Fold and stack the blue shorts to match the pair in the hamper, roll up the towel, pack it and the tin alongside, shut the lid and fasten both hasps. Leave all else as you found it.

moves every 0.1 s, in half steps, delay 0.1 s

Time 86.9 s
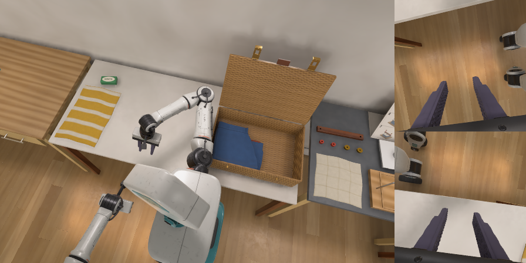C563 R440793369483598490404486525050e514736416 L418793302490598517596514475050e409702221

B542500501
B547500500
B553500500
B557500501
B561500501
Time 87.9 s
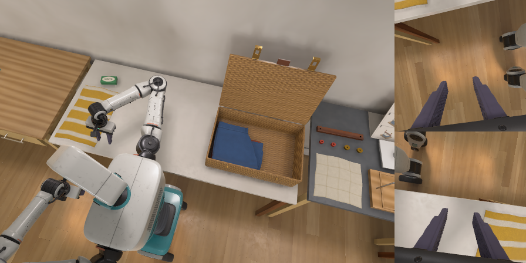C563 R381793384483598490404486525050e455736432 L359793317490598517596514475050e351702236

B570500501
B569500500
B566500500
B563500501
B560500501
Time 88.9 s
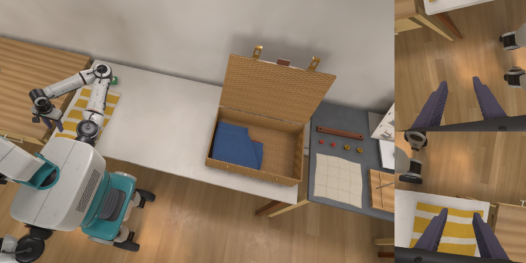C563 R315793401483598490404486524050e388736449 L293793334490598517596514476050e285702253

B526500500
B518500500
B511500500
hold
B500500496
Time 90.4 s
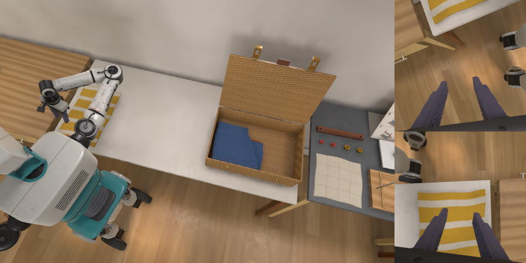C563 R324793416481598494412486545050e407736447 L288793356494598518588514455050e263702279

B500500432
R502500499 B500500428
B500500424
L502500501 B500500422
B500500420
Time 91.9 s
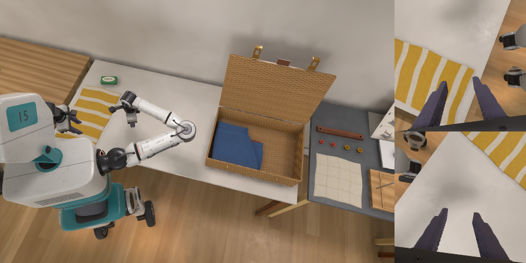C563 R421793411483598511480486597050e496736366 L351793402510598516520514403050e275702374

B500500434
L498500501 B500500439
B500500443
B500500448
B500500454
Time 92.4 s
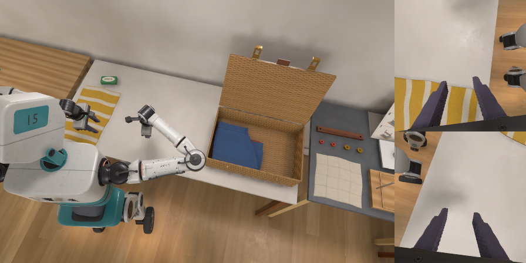C563 R443793395486598515505486599050e505736333 L374793404514598513496514401050e293702395

B500500460
R499500502 B500500466
B500500473
B500500480
L498500501 B500500486
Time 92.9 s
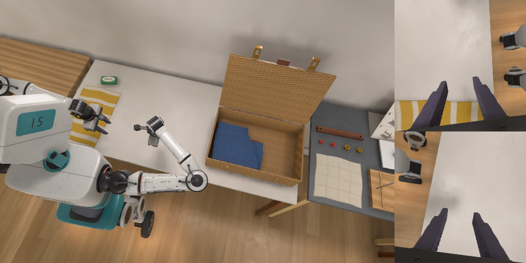C563 R454793384489598516518486597050e507736313 L386793402516598511482514403050e306702405

B500500493
hold
hold
L482512532498500499508
L463526562498502499517
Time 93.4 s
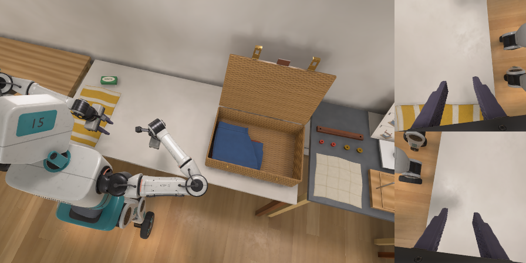C563 R456793381489598517522486597050e507736309 L389793401516598511479514403050e308702406

L455534572497502497500
L457532570497502497525
L459534563498502499500
L462538560498500499519
L464538559497500497500
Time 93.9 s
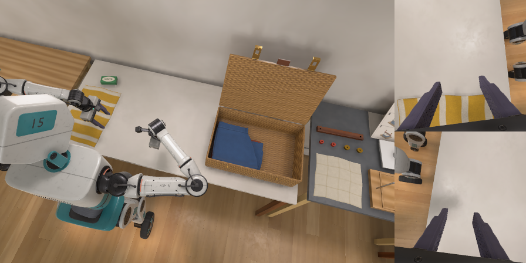C563 R456793381489598517522486597050e507736309 L379800417519598508477512403075e293712409

L465538555497502497509
L466542551498502499500e478528502
L469542548498502499508
L472542543497502497500
L474544540497500497509
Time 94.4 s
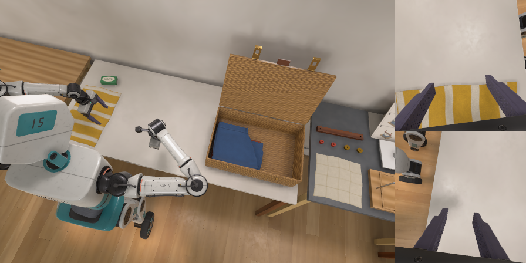C563 R456793381489598517522486597050e507736309 L368812433521598504476509403101e286722410

L474546536498500499500
L478548533498502499505
L477552531497500497500
L477556529495500497505
L478560525494500500500
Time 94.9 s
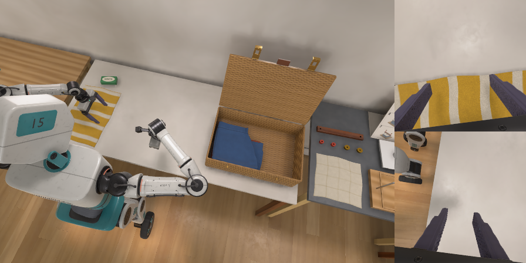C563 R456793381489598517522486597050e507736309 L361826443524597500475506403115e283732411

L483562521494500500505
L486556518496500499500
L490546511496500499500
L495536505
L499526502e509510502
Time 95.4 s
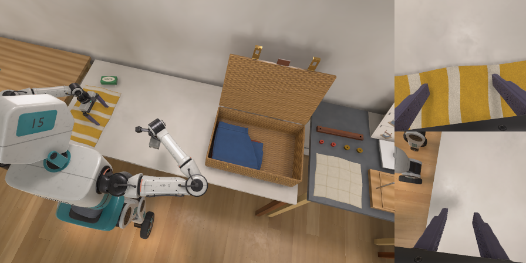C563 R456793381489598517522486597050e507736309 L357841448525597494475500403125e286743412

L500520500e507504502
L500518500
L500512500
L501506502
L500506500
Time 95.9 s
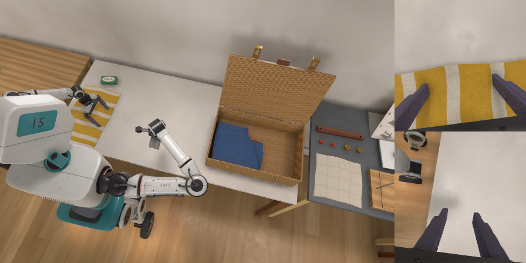C563 R456793381489598517522486597050e507737309 L356847449525597494475500403125e287745412

hold
hold
L508504498
L515504496
L521504494
L525504493
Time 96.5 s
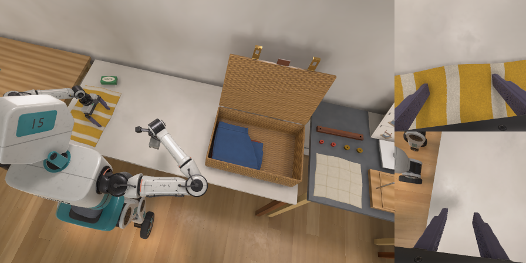C563 R456793381489598517522486597050e507737309 L357847448525597494475500403125e288746413

L530504490
L536504488
L546504486499500498500
L556504485
L564504483
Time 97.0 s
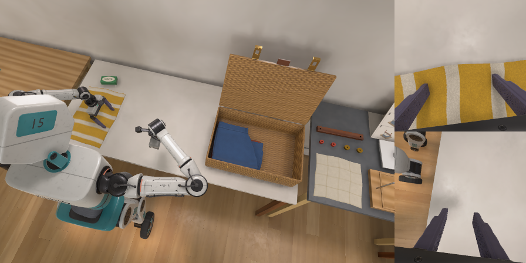C563 R456793381489598517522486597050e507736309 L366847446525597494475500403125e294746414

L568506482
L571504479
L575504478e561504504
L579506477e569502502
L579504477e564506497
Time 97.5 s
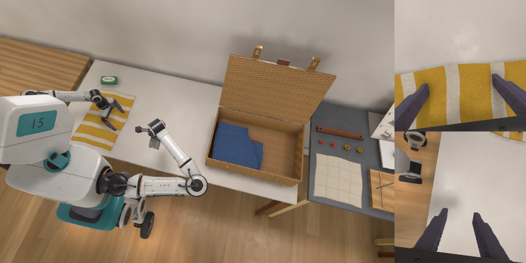C563 R456793381489598517522486597050e507737309 L385847442525597493475500403125e308747416

L577504477
L575506478
L573504478
L571504479
L565504480
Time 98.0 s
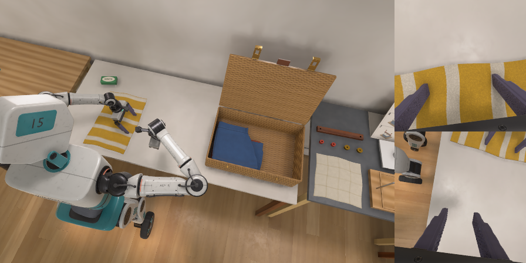C563 R456793381489598517522486597050e507736309 L405847436525597493475500403125e325749415

L557504483
L548504487
L541504489
L532504489
L527504491
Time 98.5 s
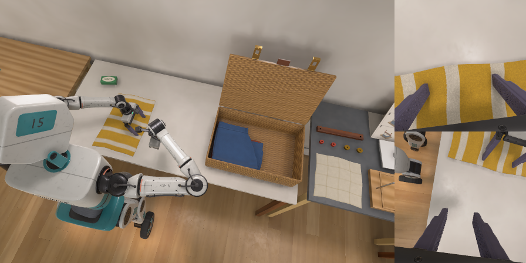C563 R456793381489598517522486597050e507736309 L419847433525597493475500403125e338752411

L523504492
L517504493
L511504495
hold
hold
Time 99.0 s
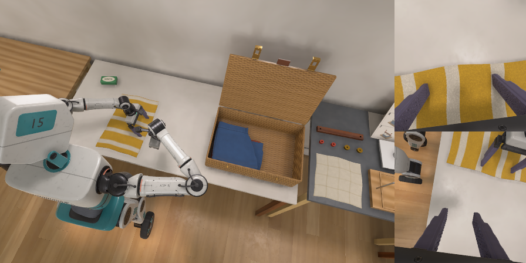C563 R456793381489598517522486597050e507736309 L424847431525597494475500403125e343753409

hold
R494510500500502506500 L499488498499500496496
R488520501499502513500 L497472497498500494493
R484524500497502513500 L495466497498500494500
R482524501498502515500 L492468494498500492489
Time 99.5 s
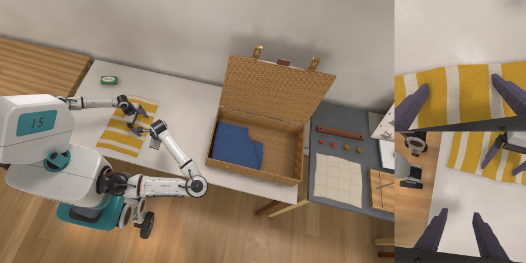C563 R454796381484597516524488596050e507737308 L424843431528596493475500403125e340751410

R476528502501500520500 L483470492496500486500
R472530503503498526503 L474472488494500479494
R466532505501498529500 L462472483491500475500
R465534507503500528500 L451472480491500475494e401488516
R461536508503500528500 L440474477492500477500e392494508
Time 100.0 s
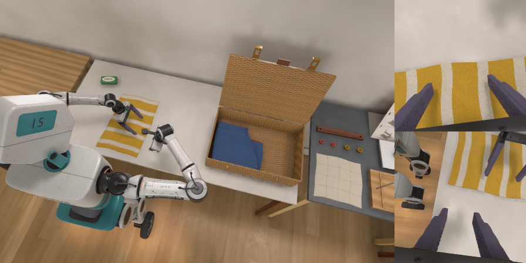C563 R448803382465592516525493597050e506740305 L418836428541590490475500403108e323747415

R459538509503498528500 L433476473492500477494e384508498
R455538510503498528500 L430480469494502477500e378516487
R455538510501500529500 L430484469493502475494e384520477
R455538510501500529500 L432490469491500475500e390528467
R455536510504498530503 L436494470492500477492e395538458
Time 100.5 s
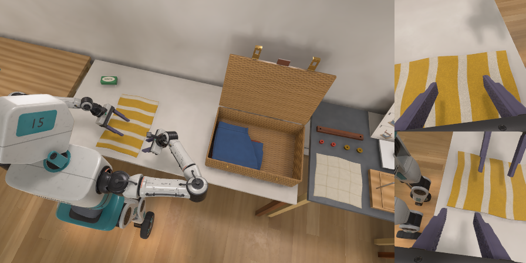C563 R436814384441579517525498597053e507742307 L400829420561578485475501403090e291748413

R455536510506498529500 L440500469491502475500e405550449
R458536511508500529504 L442504470490502472493e414556440
R456536512508500529500 L444508469490500470500
R456536512508500529506 L444510469490500470492
R454536514510502528500 L444514467492502471500
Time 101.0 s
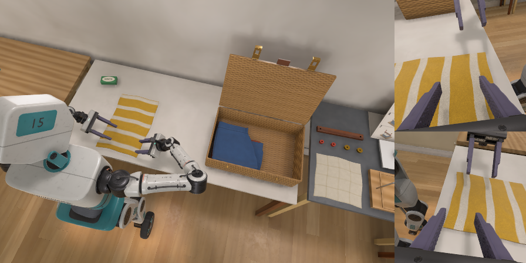C563 R423824387421559519524501597057e506747317 L383829412578559480476500403075e266761398

R454536512510502530500 L444518467492502471493
R452536513508500531500 L444522467492500469500
R454534512507500527500 L448522468494500471500
R471520508507502517500 L468514480497500482500
hold
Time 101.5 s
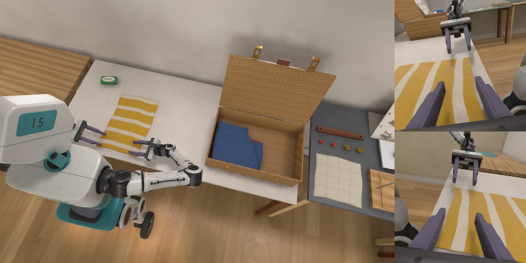C563 R409834391408532523524501597059e502763327 L367834402592532477475500403060e254773380

hold
hold
hold
hold
L502502499
R501500498
